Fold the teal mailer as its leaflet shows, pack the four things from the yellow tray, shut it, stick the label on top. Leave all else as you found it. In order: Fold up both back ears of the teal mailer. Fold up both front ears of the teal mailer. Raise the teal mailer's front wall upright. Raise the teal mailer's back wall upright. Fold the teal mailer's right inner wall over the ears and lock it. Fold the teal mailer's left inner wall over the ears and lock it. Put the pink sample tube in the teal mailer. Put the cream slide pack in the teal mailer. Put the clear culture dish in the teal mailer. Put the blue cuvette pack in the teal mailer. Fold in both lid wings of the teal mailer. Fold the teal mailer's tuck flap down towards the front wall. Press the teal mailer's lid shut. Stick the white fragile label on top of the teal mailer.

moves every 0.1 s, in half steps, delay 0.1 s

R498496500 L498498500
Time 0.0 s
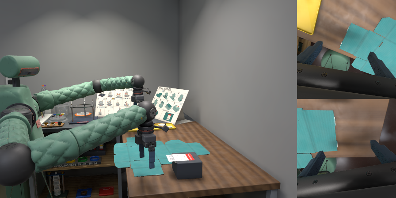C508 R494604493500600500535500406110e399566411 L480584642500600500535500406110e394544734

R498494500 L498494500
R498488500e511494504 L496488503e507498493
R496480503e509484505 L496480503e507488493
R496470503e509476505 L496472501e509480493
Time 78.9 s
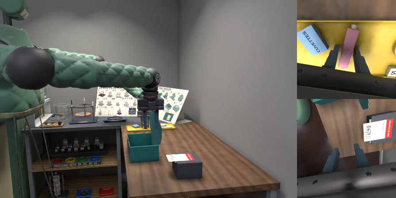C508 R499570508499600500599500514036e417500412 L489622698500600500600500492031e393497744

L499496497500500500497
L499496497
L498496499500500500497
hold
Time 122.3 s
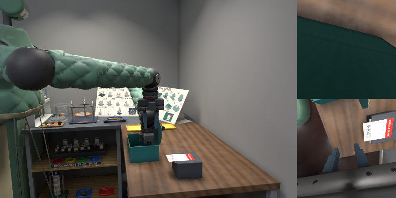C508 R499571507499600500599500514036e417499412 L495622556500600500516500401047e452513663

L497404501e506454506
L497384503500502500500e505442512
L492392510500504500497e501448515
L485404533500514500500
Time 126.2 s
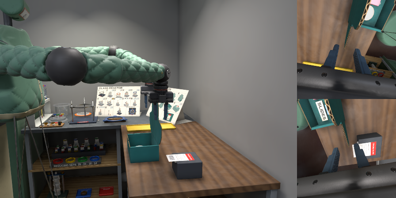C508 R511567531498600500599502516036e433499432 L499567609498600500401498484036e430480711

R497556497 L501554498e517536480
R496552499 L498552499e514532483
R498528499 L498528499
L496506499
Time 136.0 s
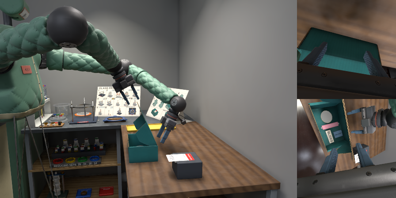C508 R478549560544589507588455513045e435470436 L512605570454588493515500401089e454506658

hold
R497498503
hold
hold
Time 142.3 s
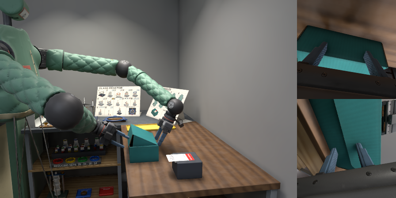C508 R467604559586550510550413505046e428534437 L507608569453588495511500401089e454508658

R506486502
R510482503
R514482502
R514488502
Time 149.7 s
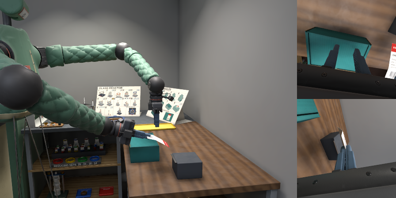C508 R496584522596527511527404503000e410511407 L507583565500600500511500401035e452479669

R462502591e553536564
R468506593e557534571
R470508598e557538577
R473508596e552540580
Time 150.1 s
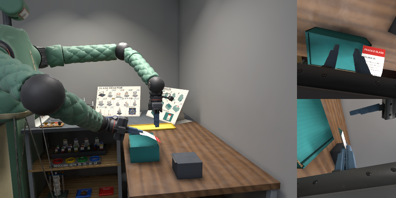C508 R488585542596526512526404503000e420518419 L507583565500600500511500401035e452479669

R471510596e549540581
R471506589e544536579
R480502555
R493498516
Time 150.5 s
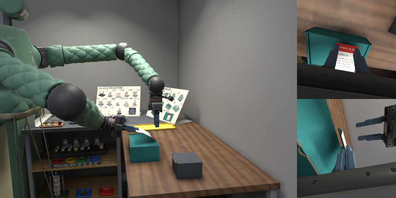C508 R483587561596526512526404503000e431526437 L507583565500600500511500401035e452479668

hold
hold
hold
hold
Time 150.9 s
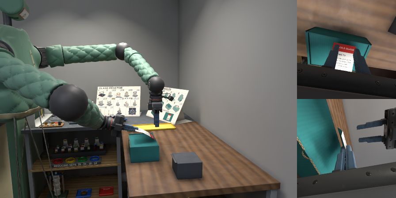C508 R482587561596526512526403503000e432527438 L507583565500600500511500401035e452479668

R497518501
R496538501 L494502500
R489544501 L477528499
R484538499e498520508 L461554498500498500500
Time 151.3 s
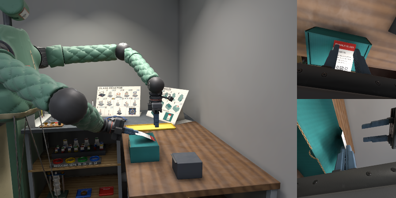C508 R482593561596526512526403503000e431530439 L506584564500600500511500401035e452479668

R485530499 L460564500
R489522501 L466560500
R493510502 L481544500
R497502501 L492530499
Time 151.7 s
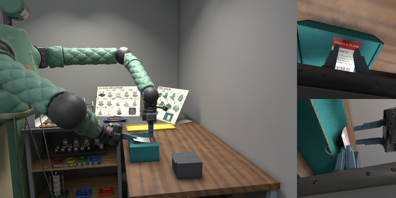C508 R480600561596526512526403503000e430534440 L499598564500600500512500401035e452486668

L496522501e506522483
L497516501
L497506501
L497504501
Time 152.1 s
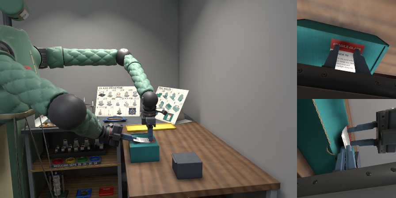C508 R480600561596526512526403503000e430535440 L498602564500600500512500401035e453489667

L497504501500498500500
hold
hold
R497496501500498500510
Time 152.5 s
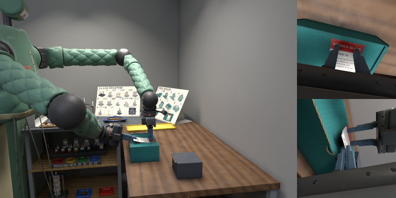C508 R480600561596526512526403503000e430535440 L498602564500600500512500401035e453489667

R497496501500498500509
hold
hold
R496496501
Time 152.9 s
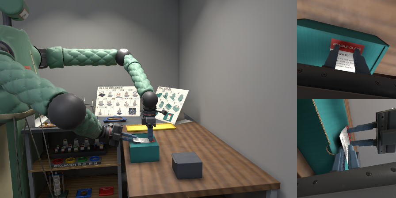C508 R480600561596526512526404503008e430535440 L498602564500600500512500401035e453489667

R473492498
R449486494498500499510e495502496
R439478493e494500494
R441470493500502500521e494500492 L497502501
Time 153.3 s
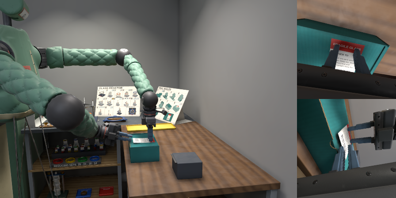C508 R472598560596526512526404504018e429535438 L498602564500600500512500401035e453489667

R445468495e495500490 L496486501
R451470497e496498492 L487470500
R467480498 L473472500
L459490497
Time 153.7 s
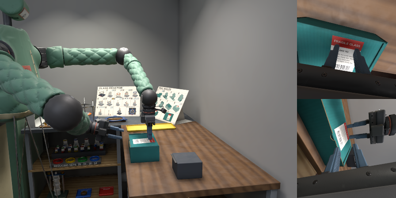C508 R461592559596527512526404504030e428535436 L497599564500600500512500401035e453487668

L459508497
L467518498
R499498502 L482520498
L492518499
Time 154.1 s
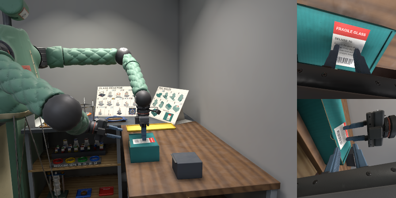C508 R461592559596526511526404504030e427535436 L489601563500600500512500401035e452488669

L496510501
hold
hold
L493486502e504500495
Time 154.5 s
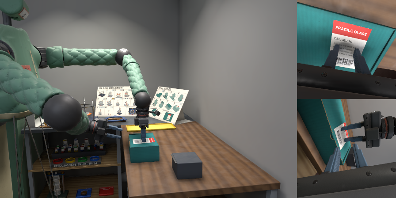C508 R461592559596526511526404504030e427535436 L489603563500600500512500401035e452489669

Re502496501 L487470500e501488498
L473472498e500492500
L459490497e500504500
L459506495e502510494
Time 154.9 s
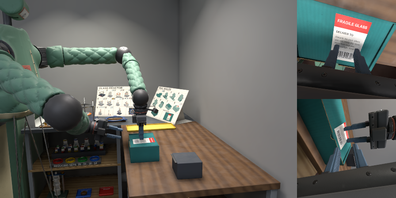C508 R461592559596526512526404504030e427535436 L485599562500600500512500401035e452486670

L470518496
L482520498
R499496502 L491518501
L495510503
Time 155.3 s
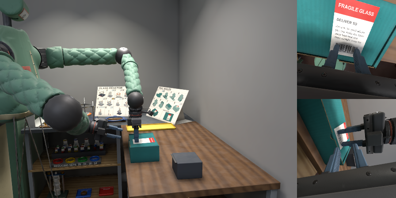C508 R461592559596526511526404504030e428535436 L480603561500600500512500401035e452487669

hold
hold
R497482459500498500516 L496460505
R496466417500498500533e453450413 L494418513500500500510e493462523
R494456397e440436399 L488406538e483450547
